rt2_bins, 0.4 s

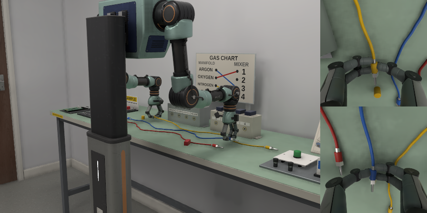R 417 -242 21, 0 0 -100, 99 11 0, 7, tips 0 -14 128, 12 10 129, -12 10 130. L 493 384 22, 0 0 -100, -99 13 0, 7, tips 0 14 128, 12 -10 129, -12 -10 130. Base. Camera -885 -1174 478, 66 73 -18, 74 -68 -1

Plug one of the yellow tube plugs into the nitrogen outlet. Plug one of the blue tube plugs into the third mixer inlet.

0 130 129 133 129 127 144 255 128 128 128 128 128 128 128 128 128 128 122 135 127 128 111 255 128 128 128 128 128 128 128 128 128 128 128 128
